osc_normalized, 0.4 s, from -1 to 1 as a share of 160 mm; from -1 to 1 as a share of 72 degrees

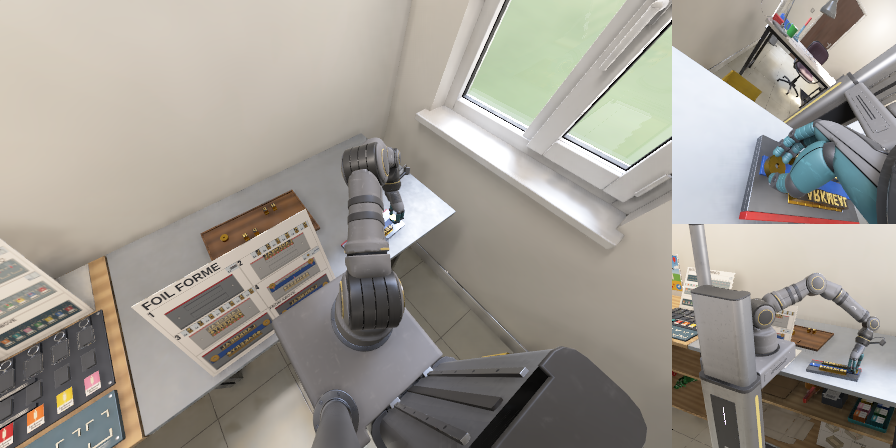R 286 -341 35, 0 0 -100, -95 32 0, 19, tips 9 24 104, 21 55 105, 5 56 106. Base. Head -34 58. Camera -4 117 766, 44 -30 -84, -57 -82 0

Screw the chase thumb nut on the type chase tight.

[0.000, 0.000, 0.000, 0.000, 0.001, -0.036, 0.91, 0.010, 0.001, 0.000, 0.000, 0.000, 0.000, 0.000, 0.000, 0.000, 0.000, 0.000, 0.000, 0.000, 0.000]
